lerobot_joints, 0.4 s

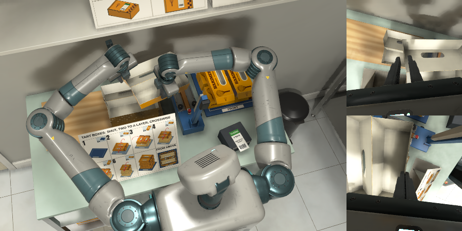R joints 100 18 -90 103 -88 89 162, 588 1 324, 15 3 -99, -96 -22 -15, 1. L joints 92 33 -76 99 79 -94 85, 691 150 357, 31 -6 -95, 34 -93 17, 22. Torso joints 850. Base. Camera -165 203 1578, 45 -15 -88, -26 -97 3
{"right_j1.pos": 100.1, "right_j2.pos": 17.9, "right_j3.pos": -89.5, "right_j4.pos": 102.7, "right_j5.pos": -88.5, "right_j6.pos": 88.8, "right_j7.pos": 162.1, "right_grip.pos": 1, "left_j1.pos": 92.4, "left_j2.pos": 33.4, "left_j3.pos": -76.2, "left_j4.pos": 99.2, "left_j5.pos": 78.9, "left_j6.pos": -93.8, "left_j7.pos": 85.5, "left_grip.pos": 17, "t1.pos": 849.8, "forward.pos": 0.0, "left.pos": 0.0, "turn_left.pos": 0.0}

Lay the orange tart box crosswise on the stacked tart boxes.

{"right_j1.pos": 100.1, "right_j2.pos": 17.9, "right_j3.pos": -89.5, "right_j4.pos": 102.8, "right_j5.pos": -88.5, "right_j6.pos": 88.8, "right_j7.pos": 162.1, "right_grip.pos": 0, "left_j1.pos": 92.7, "left_j2.pos": 37.1, "left_j3.pos": -74.3, "left_j4.pos": 101.9, "left_j5.pos": 81.2, "left_j6.pos": -94.0, "left_j7.pos": 84.5, "left_grip.pos": 17, "t1.pos": 849.7, "forward.pos": 0.0, "left.pos": 0.1, "turn_left.pos": 0.0}
